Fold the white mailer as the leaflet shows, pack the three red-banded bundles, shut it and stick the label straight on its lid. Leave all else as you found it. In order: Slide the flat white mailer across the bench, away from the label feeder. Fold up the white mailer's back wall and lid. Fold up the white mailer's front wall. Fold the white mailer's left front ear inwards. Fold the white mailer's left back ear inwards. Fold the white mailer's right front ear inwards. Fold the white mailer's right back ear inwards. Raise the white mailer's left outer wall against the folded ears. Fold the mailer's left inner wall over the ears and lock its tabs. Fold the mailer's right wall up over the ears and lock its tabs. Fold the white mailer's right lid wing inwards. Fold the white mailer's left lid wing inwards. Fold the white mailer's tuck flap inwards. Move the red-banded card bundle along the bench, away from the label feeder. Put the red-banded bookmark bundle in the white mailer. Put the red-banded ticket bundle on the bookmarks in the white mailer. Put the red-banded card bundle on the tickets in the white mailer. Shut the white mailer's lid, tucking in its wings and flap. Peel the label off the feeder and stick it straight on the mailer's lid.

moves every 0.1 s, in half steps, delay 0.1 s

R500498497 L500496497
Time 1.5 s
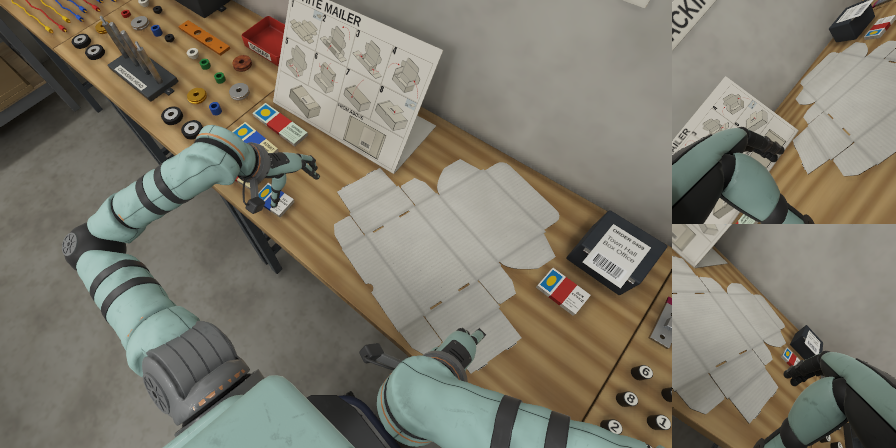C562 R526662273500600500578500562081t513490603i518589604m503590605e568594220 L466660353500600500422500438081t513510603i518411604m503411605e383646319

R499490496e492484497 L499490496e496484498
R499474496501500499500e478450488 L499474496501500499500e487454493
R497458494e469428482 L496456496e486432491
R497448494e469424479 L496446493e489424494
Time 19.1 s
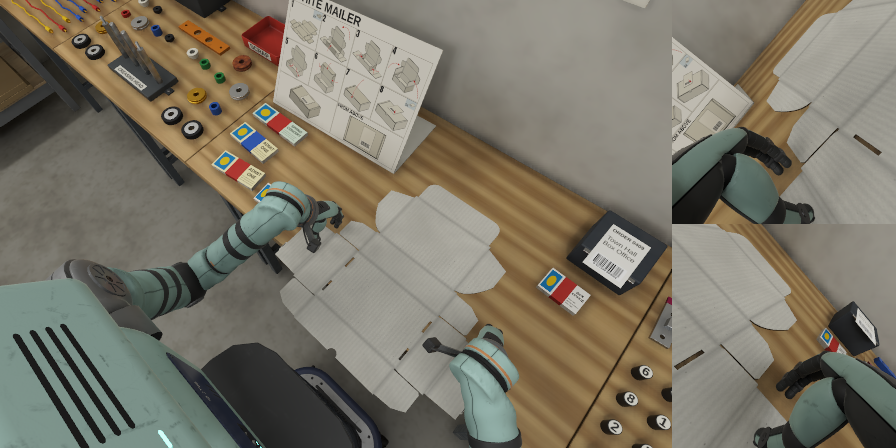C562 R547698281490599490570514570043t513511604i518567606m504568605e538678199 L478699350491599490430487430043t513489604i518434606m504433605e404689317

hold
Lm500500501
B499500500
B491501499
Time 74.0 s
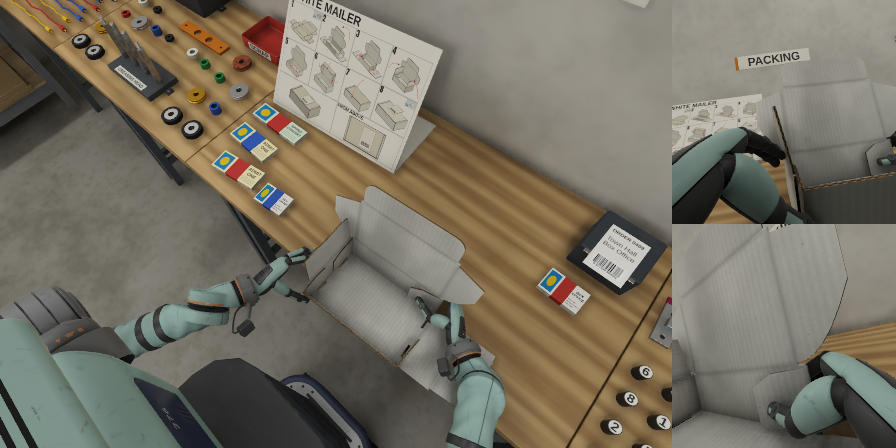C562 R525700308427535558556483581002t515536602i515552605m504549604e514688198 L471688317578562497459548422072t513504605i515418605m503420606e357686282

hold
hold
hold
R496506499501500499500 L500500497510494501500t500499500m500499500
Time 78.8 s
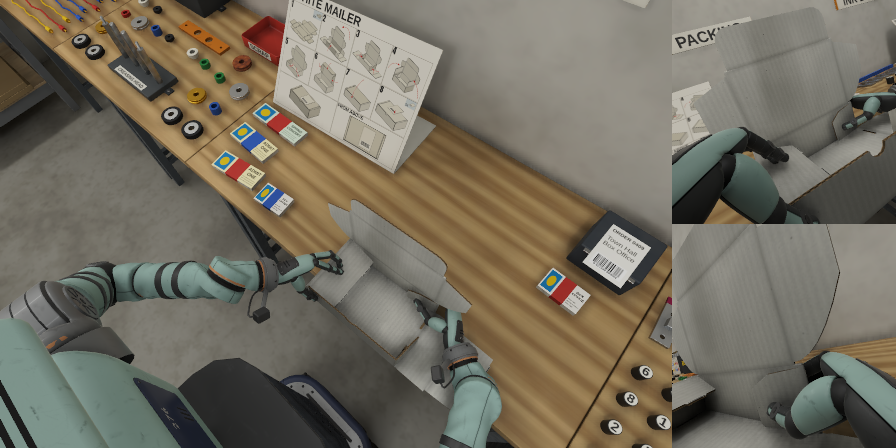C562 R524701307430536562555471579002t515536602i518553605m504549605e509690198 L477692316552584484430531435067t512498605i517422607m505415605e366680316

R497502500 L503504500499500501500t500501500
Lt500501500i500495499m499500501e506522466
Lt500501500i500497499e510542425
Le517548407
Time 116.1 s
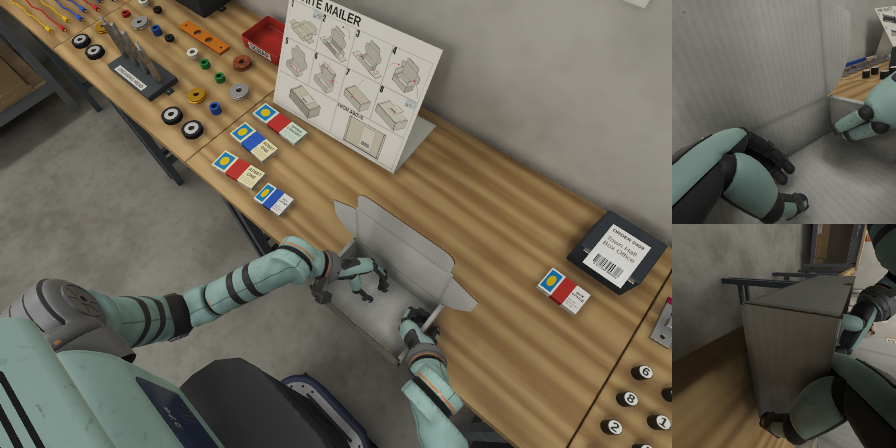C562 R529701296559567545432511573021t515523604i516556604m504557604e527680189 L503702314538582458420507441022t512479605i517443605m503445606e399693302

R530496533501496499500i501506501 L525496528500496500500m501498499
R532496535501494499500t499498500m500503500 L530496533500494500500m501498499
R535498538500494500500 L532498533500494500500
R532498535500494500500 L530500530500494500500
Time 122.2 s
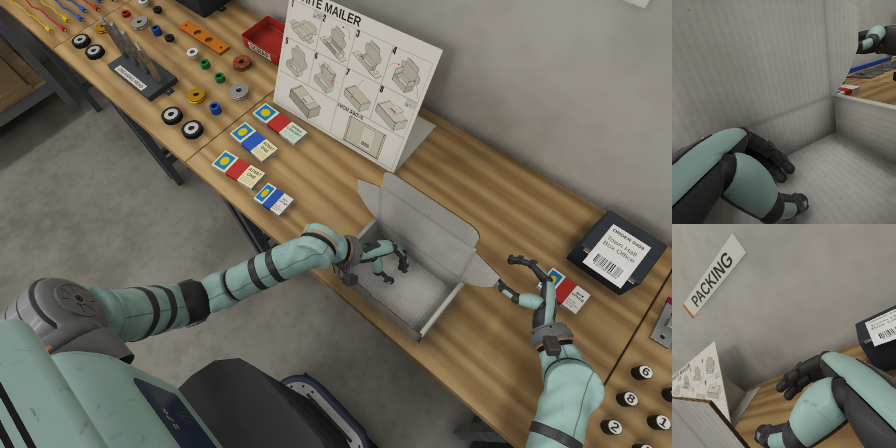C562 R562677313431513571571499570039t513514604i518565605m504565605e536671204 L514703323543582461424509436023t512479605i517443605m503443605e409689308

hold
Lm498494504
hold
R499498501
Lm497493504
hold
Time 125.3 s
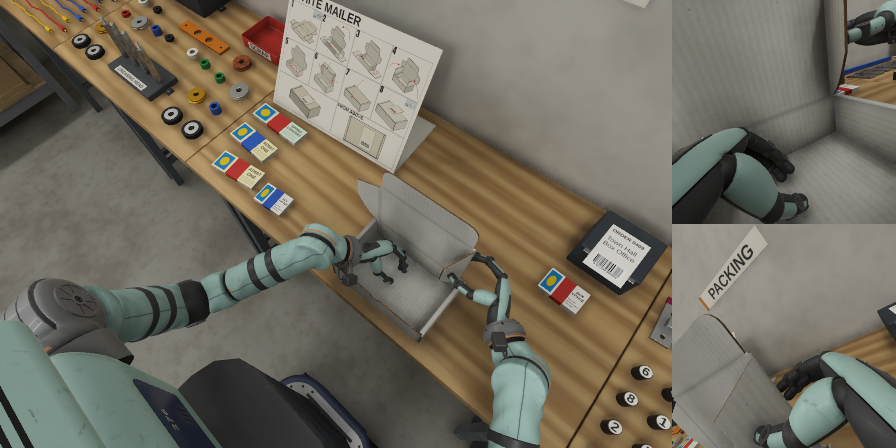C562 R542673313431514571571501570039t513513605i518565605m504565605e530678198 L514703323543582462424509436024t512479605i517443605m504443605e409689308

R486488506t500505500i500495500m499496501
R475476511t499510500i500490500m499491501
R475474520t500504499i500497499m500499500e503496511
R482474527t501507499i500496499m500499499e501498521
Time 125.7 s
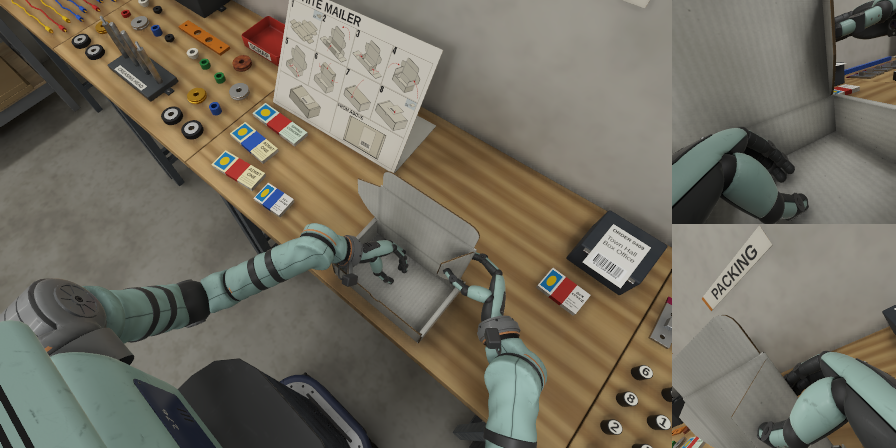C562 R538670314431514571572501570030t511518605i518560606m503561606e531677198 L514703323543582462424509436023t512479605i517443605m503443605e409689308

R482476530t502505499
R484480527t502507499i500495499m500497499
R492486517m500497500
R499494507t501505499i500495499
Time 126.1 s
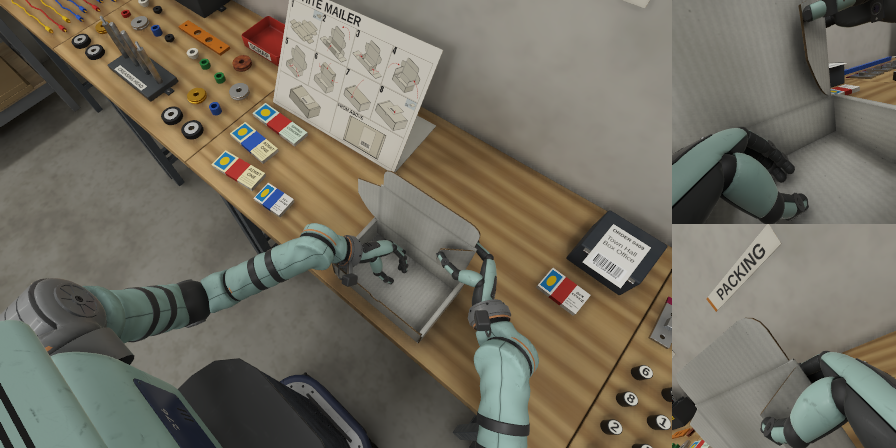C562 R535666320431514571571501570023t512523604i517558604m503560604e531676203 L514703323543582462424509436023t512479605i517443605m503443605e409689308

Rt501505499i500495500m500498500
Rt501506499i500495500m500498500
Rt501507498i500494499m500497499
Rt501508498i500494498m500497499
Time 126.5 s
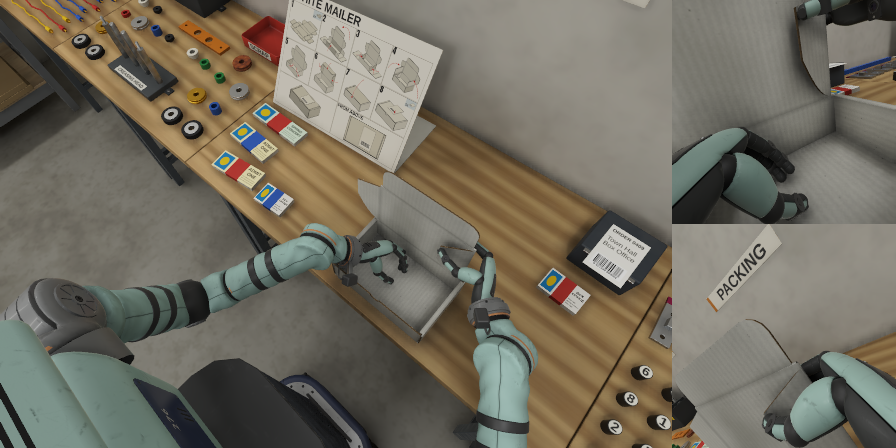C562 R535665320431514571572501570017t513526603i518555605m503557605e531676204 L514703323543582462424509436023t512479605i517443605m503443605e409689308

Rt501507498i500494498m500497499 Lt500501500i500499500m497491504
Rt500502500i500498500m500500501 Lt500506500i500493500m497485503
Rt500497501i500502501m500502501 L496520496t500508500i500492500m497482502
R511498489m500501501 L493520496m497480502
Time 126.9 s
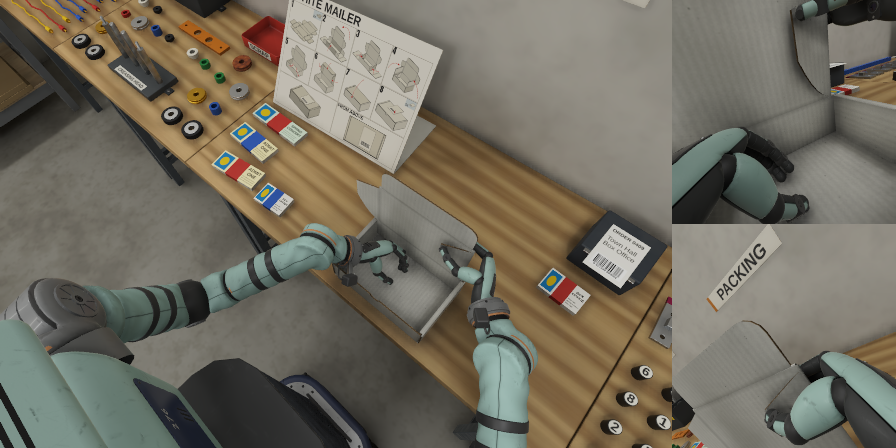C562 R535665320431514571572501570012t513529603i518552604m503555604e531676204 L514703323543582461424509436029t512481605i517440606m503442605e409689308

R527498470 L494518497m497481502
R537500455 L494518497t499504500m497482503
R542504446 Lt499504500
R540512435497500497500m500499499 L497516500t499505500m497484503
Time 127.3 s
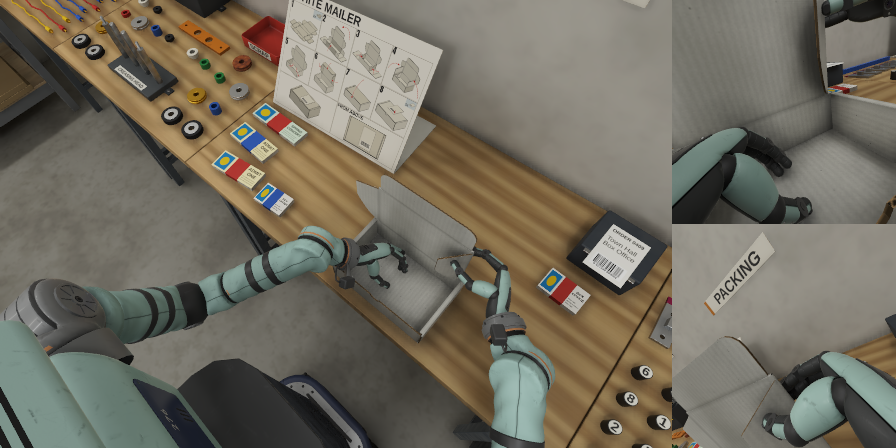C562 R541665312431514571572501570018t513526604i518555605m503556605e533675198 L513704322543582461424509436036t514484604i517435605m504435604e407690307

R530520425493498490500i500498499 Lt498505500
R501524434487496482500t500498500i500501500m500501500 L500516500t498505500m496485503
R469526449482496476500t500497501 Lm496486503
R449528463479494473500t500496501i500503501 L501500504
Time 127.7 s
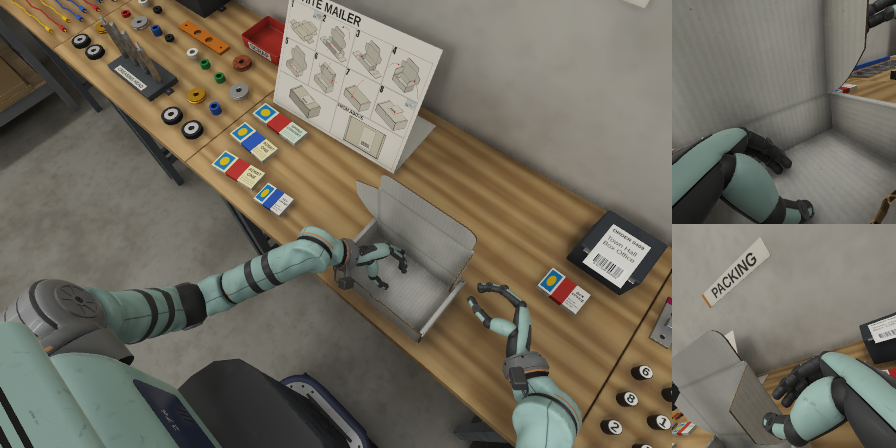C562 R544670297432526569571498571017t513525604i518555605m503556604e534673185 L512703322543582461424509435041t514487604i517435605m504431605e407690307

R442526473479494470500e500488466 L503476508499502504500t499496500i500503500m499499501
R439524482477494469500e496498482 L487446513497502503500t500489499i500506499m501507499
R436522487476494470500 L459424516t501480497i500511498m502514497
R434518501477494472500 L438422525494500497500t500502500i500497500m501506499
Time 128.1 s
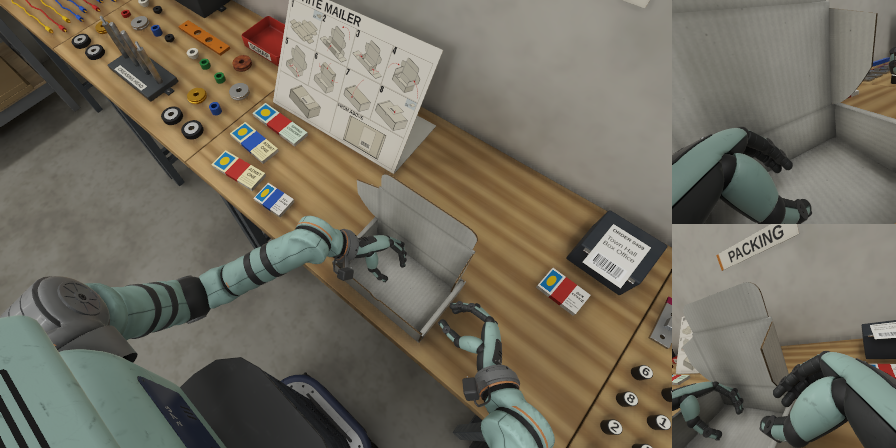C562 R532678292438551560567495574022t513522604i518557605m503557605e534671176 L511696324541582460424507436035t513482604i517439605m503430606e408689309

R432514523479494470500t500499500 L432430540489500492500i500494501m500503500
R433514547477494469500 L436450555482498484500
R435516565477494469500 L446470568475496480500e452492517
R449526576482496476500 L456484572472496477500e460496508
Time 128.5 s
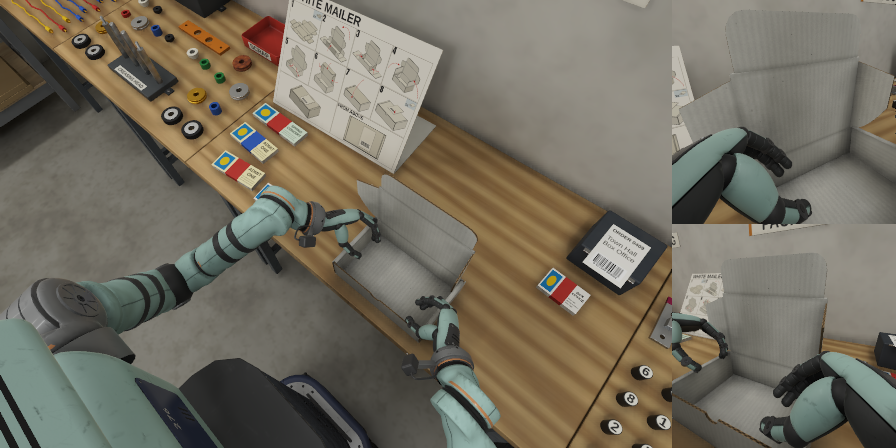C562 R518682298450573547563493577022t513522604i518557605m503557605e533674186 L498683333548574453425507434038t513485604i517435606m503435605e398687316

R467540578487496482500 L460492571472496477500e467496504
R489554571493498490500 L463494568472494477500e476496504
R507562561 L465492566472494477500e486496506
R514560542 L477494565472494477500
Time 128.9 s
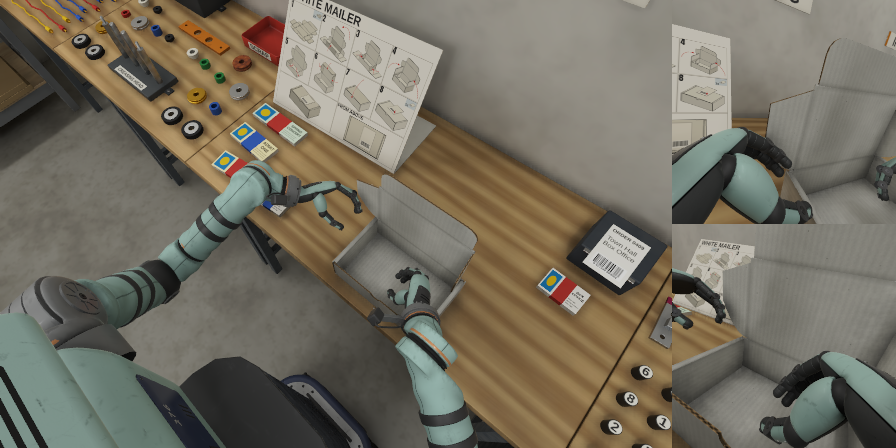C562 R513693314458582539560493579022t513522604i518557605m503557605e530677206 L490681349561553441428504430039t512486604i517435606m503435605e391685318

R517552523 L496494566472494477500
R514544508500500500500 L525494565473494479500
R507534501 L555496564473494479500
R501520499 L574494542479496482500
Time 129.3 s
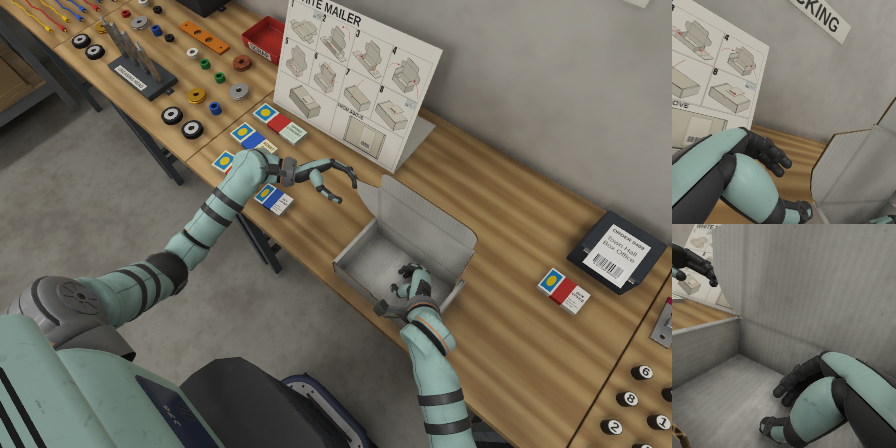C562 R516703320458582539560493580022t513522604i518557605m504556604e527678210 L492679364570528434431501427039t512486604i517435606m503435605e395684321

Rm499502502 L581490510484496487500
Rm499502503 L559490494490496493500
Rm499502504 L527494493
Rt499499500m499503504 L506498497
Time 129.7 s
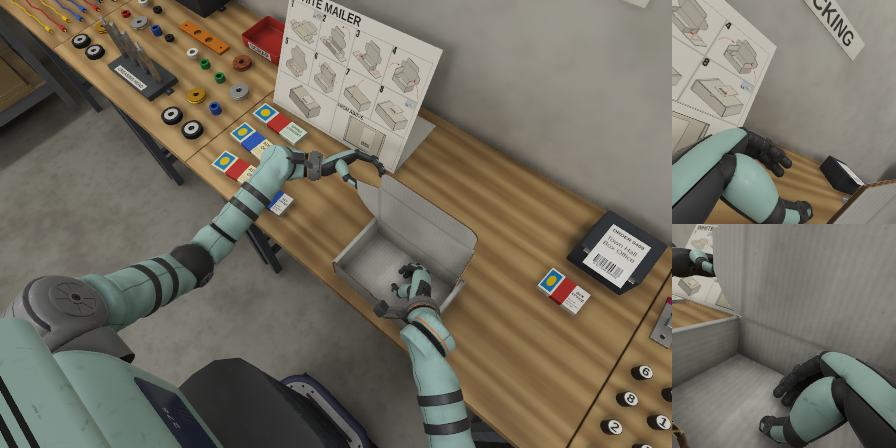C562 R516704320459582540560492580022t514522604i518557605m504556603e527679210 L505677367573514434433499426039t512486604i517435606m503435605e410680324

hold
Rt498499500m498504504
Rm498505505
hold
Rm497506505 L503498500
hold
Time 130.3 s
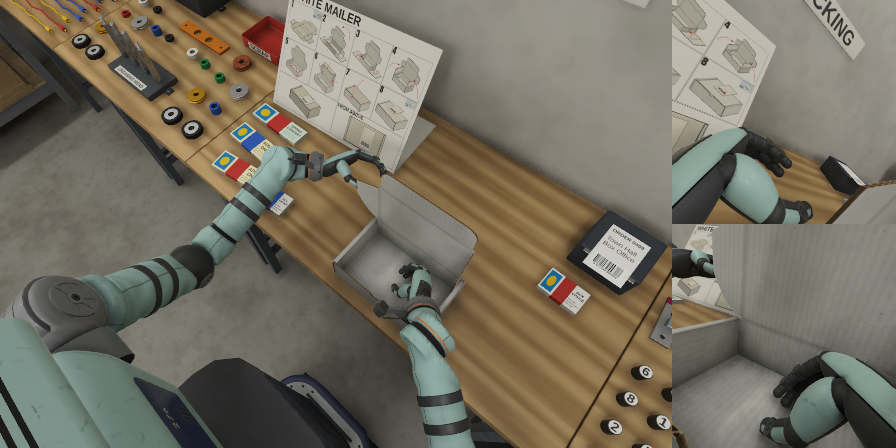C562 R516703320459582540560491579022t512521604i518557605m504555604e527679210 L505677367574515434433499425039t512486604i517435606m503435605e410681323

Rt500500501m497507504 L501498501
Rt501500500
Rm497508505
L499498496
Rm497509505 L492496480
L483496466500500497500
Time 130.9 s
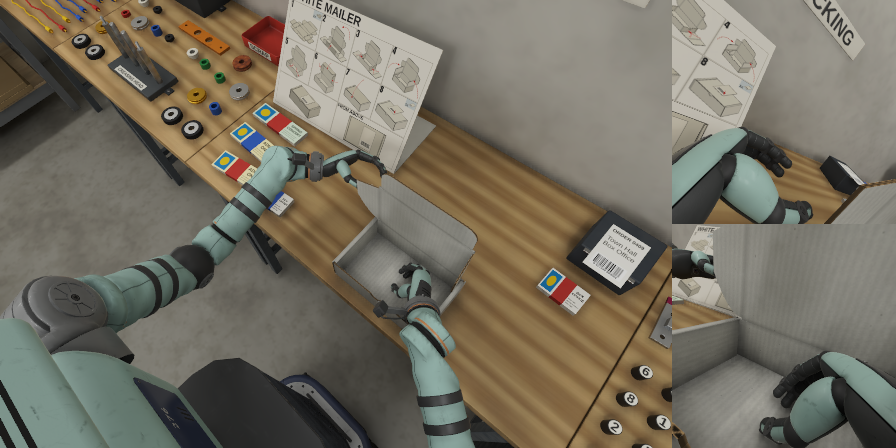C562 R516703320459582540560491579022t513521604i518557605m503555605e527679210 L505677366574515434433499425039t512486604i517435606m503435605e410681323

Rm497510504 L477496460e476524467
L479494459
Rm497511505 L486492458
Rm497511505 L496490456t502502501
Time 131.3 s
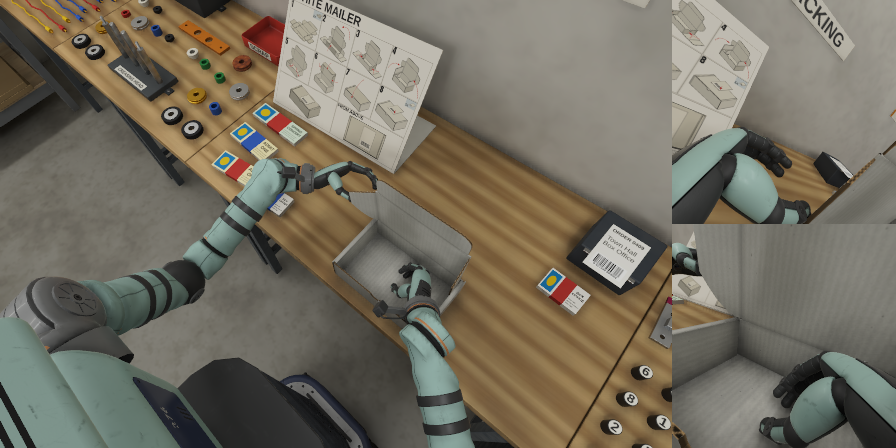C562 R516703320459582540560491579022t513521604i518557605m503555604e527679210 L500676358574514434434500425037t512484604i517435606m503435605e405685317

Rm497512505 L509490455
L520488458t502505501
L531486466t502506501
Rm497513505 L535486476t503506501
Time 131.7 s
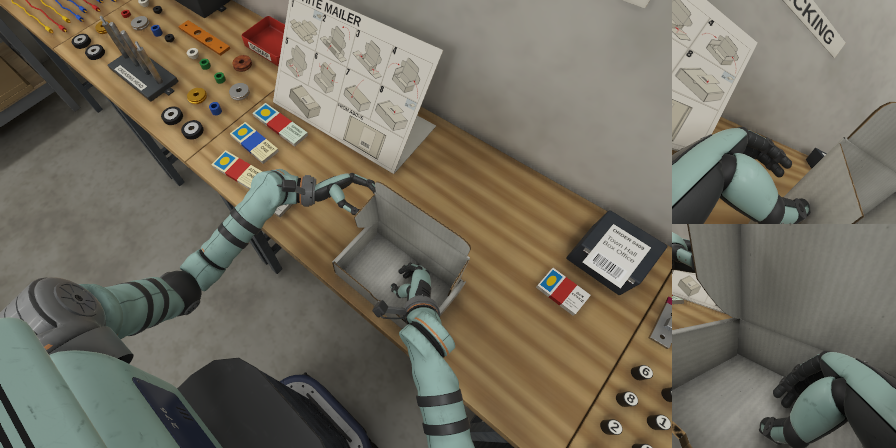C562 R516703320459582540560491579022t513521604i518557605m503555604e527679210 L502674349574514434433500425036t512484604i517435606m503435605e402688313

L523492489
Rm497513505 L510498496t502503500
hold
Rm497514505
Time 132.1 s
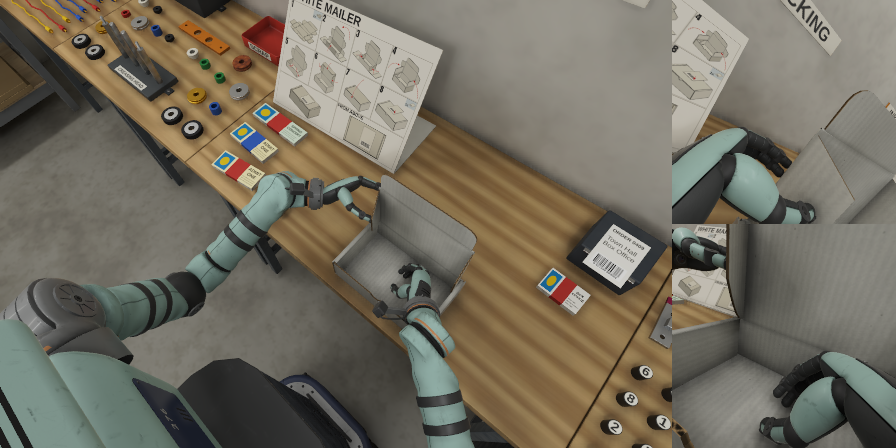C562 R516703320459582540560491579023t513521604i518557605m503556605e526679210 L506673347574514434433500426041t514489605i517435606m503435605e405688312

L504496499t500496500i500505500m500504500
L508484489t499489500i500506500m500505500
Rm498514505 L517476480t499487500i500506500m500505500
L525474480t500495500i500506500m500505500e521500496
L531474483t501498499i500504499m500501499
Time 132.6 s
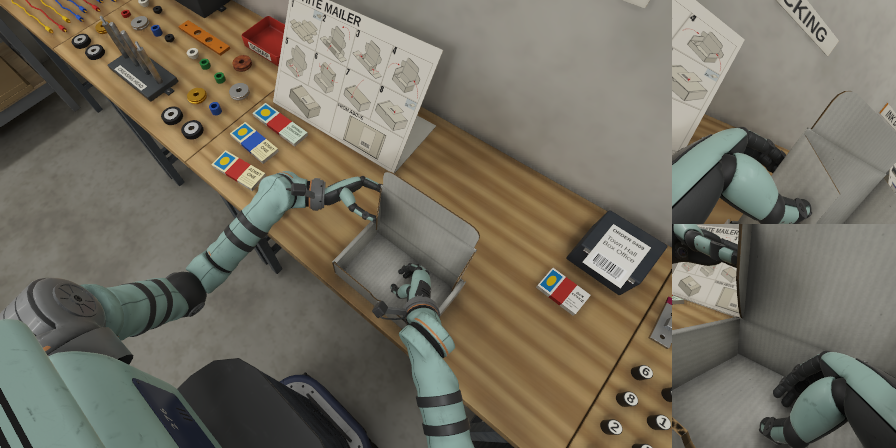C562 R516703320459582540560491579023t513521604i518557605m503556605e527679210 L507670345574514434433500426031t512482605i517439606m503439605e406688312

Rm497515506 L530476484t502495498i500506498m500502499
L524480487t502491498i500506498m500503499e507492513
L514488494e496492518
Lt501493499i500505500e494494514
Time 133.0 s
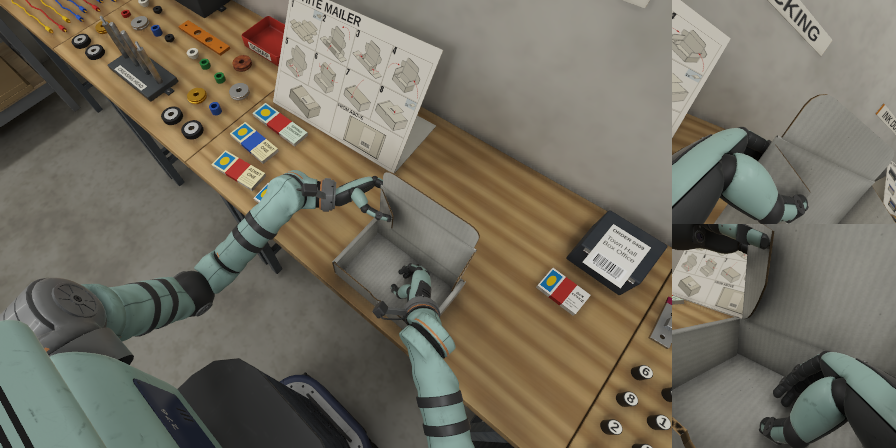C562 R516703319459582540560491579023t513521604i518557605m504556605e527679210 L513666341574514434433500426023t512478604i517444604m503442605e410687313

Rm497516505 L503500503t501494499i500505499m500502500
Lt501494499i500506499m500502500
Lt501493498i500506498m500503499
Lt501492498i500507499m500503500
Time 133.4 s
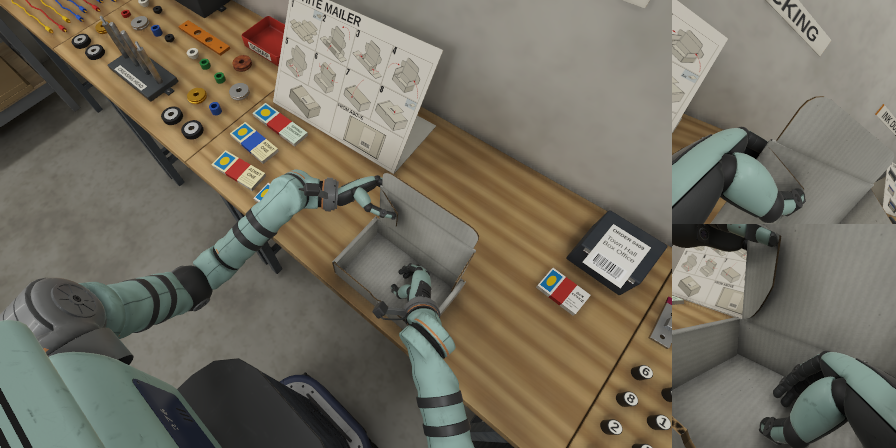C562 R516703319459582540560491579023t513521604i518557605m504556605e527679210 L514665341574514434433500426015t513473603i517448604m503445604e409686315

Rm496516504 L500500503t500492498i500507499m500503500
Lt500493498i500506498
Lt500495499i500505499m500502500
Rm496516504 L506498506504502496500t500497499i500503499
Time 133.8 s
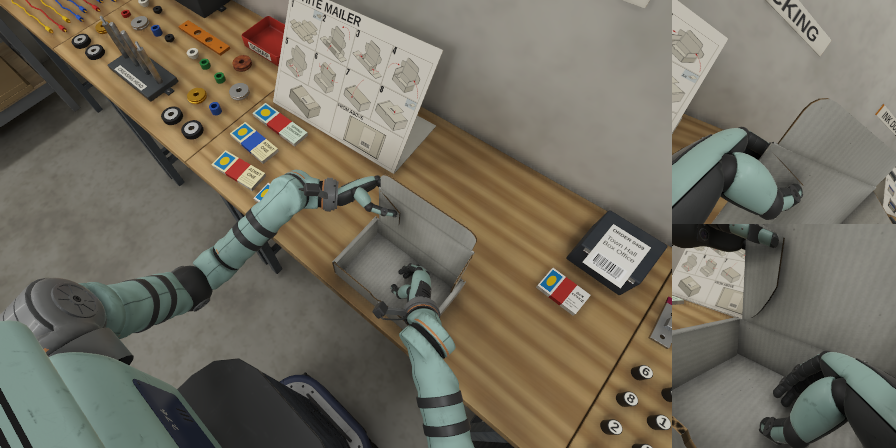C562 R516703319459582540560491579023t513521604i518557605m504557605e527679210 L513665341574514434433500425007t513469603i518451604m503448604e409686315

L513494513511504483500t500499500i500501500m500499500
R503520500 L517490517520506475500t500501500i500499500m500498500
L516488513524504473500t501501500i500498500m500497500e516494504
L510490507525502475500t501501500i500498500m500496500e508496503
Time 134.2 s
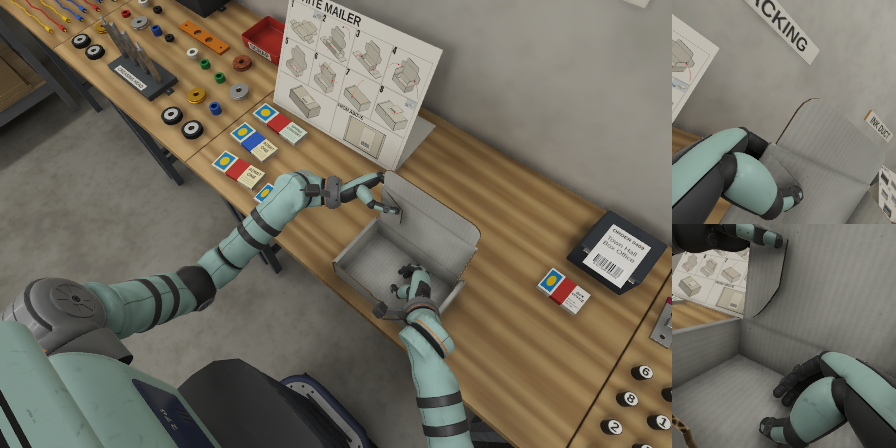C562 R516703319459582540560491579023t513521604i518557605m503557605e527679210 L515664343573511433432514428009t512471603i518450605m503448604e412686314

Rm497516505 L504492504528500475500t501502500i500497500m500496500e507498499
L504490504528498475500t500508500i500490500m500492500e510500496
L503490503528498475500t500517500i500484500m500487501e510498499
L503492503528500475500t500525500i500481501m500483501e508496503
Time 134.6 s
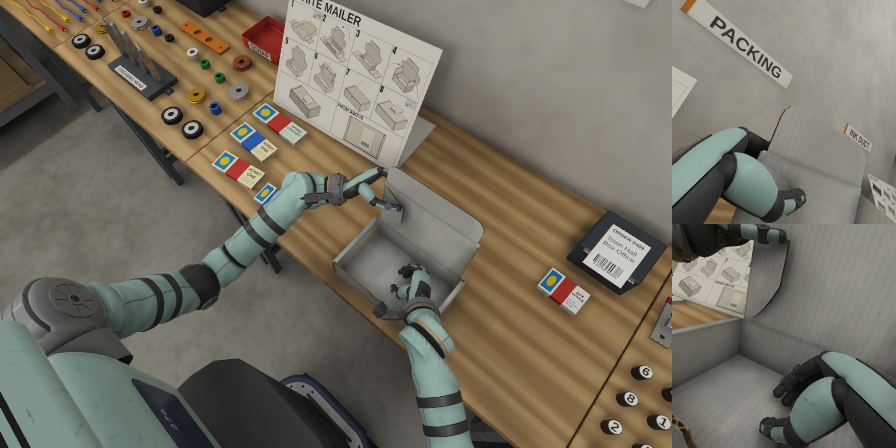C562 R516703319459582540560491579023t513521604i518557605m503557605e526679210 L516662344575510435437541434019t513475604i518446605m503443604e414685314

Rm496517505 L503490500528500475500t500529499i500482501m500483501e508494506
L503490500527500476500t500525497i500488500m500488500e511496503
L501490501527498476500t500518497e521496496
L500490500528498475500t499509498e527496490
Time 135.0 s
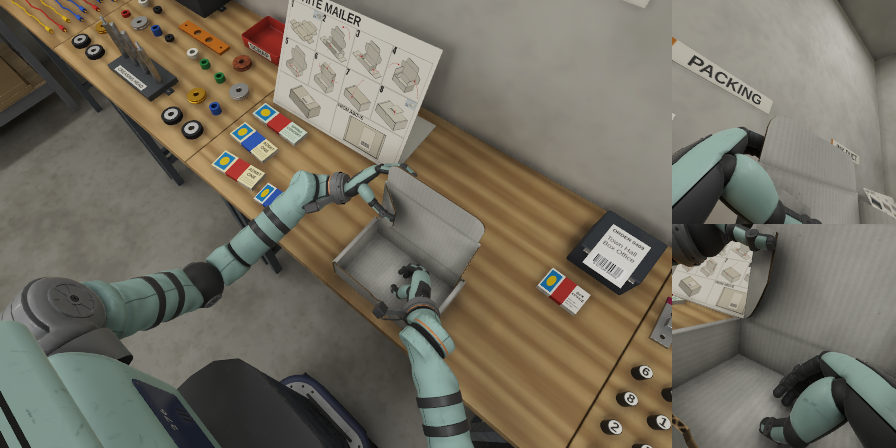C562 R516703319459582540560491579023t513521604i518557605m503557605e527679210 L516660344577509437448565445070t514506603i518424606m503424605e416684315

L499490499527500473500t498502500m500501500
L499490499527500473500t498487503i500503500m500502500
L499488496528500475500t498481504i500506501m500503500
L497490494527500476500t499481504
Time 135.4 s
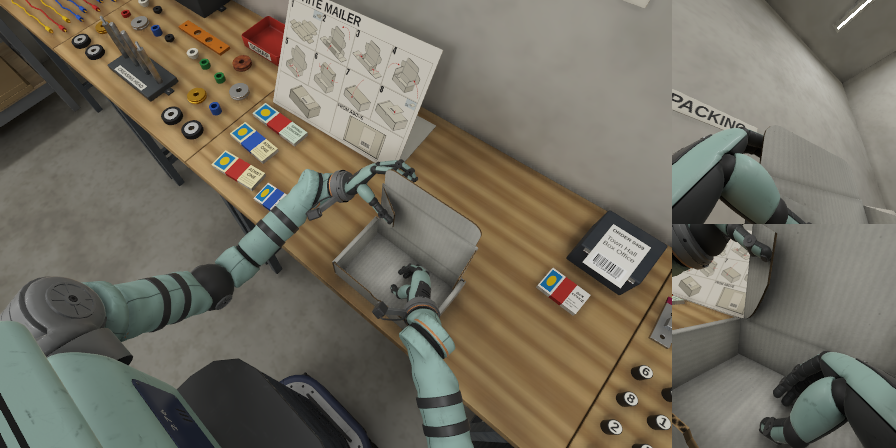C562 R516703319459582540560491579023t513521604i518557605m503557605e526679210 L516657343579506440463584461078t514513602i518422605m503423605e422683314

L496492496527500476500t499485502i500505500m500503500
L496494496523500477500t499488501i500503500m500501500
L500494497513500487500t498493500i500499500
Lt497495500i500497500m500498500
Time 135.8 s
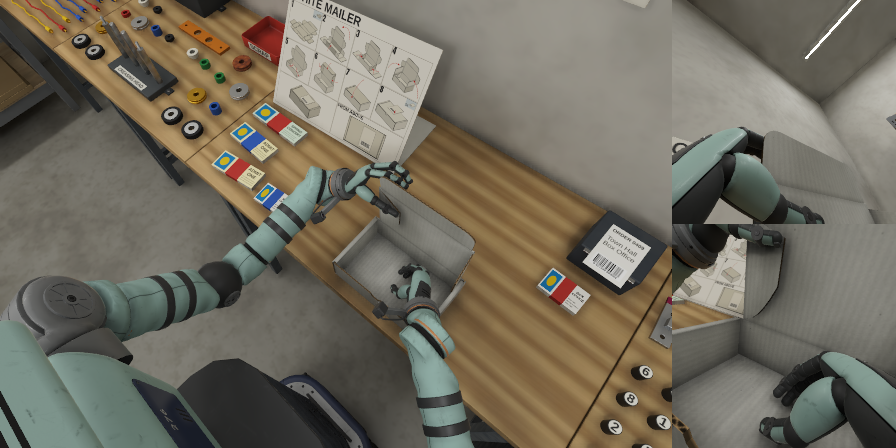C562 R516703319459582540560491579023t513521604i518557605m503557605e526679210 L514656342580504441480595478059t516498605i517429606m503425605e426681314

Lt496497500i500496500
Lt496499500m500498500
L501498501506500497500t496493500i501504500m500504500
Rm496516505 L497498497518500490500t497482499i501512499m500508499
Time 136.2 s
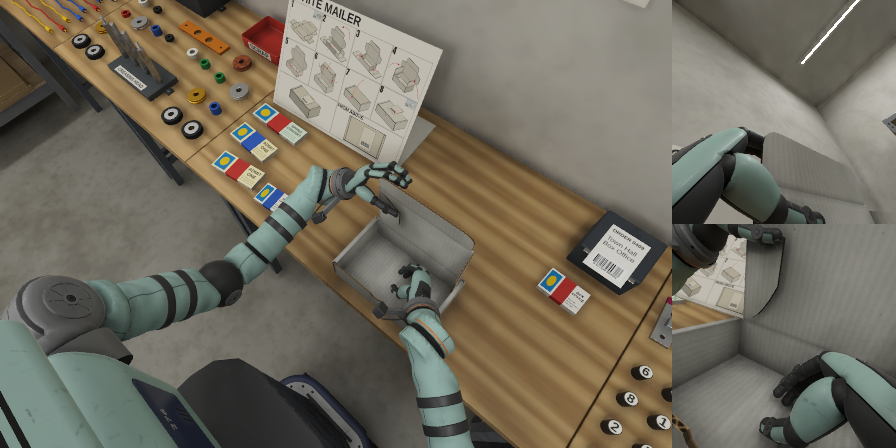C562 R516703319459582540560491579023t513521604i518557605m503557605e526679210 L514655342580503441481596480062t517499605i517425606m503424605e427680314

L493498496531500486500t497481499
L492498494534500483500t496480498i500511499m500507499
L493498496535500482500t495480497i500509499m500506500
L493498496535500482500t494486497i500506499
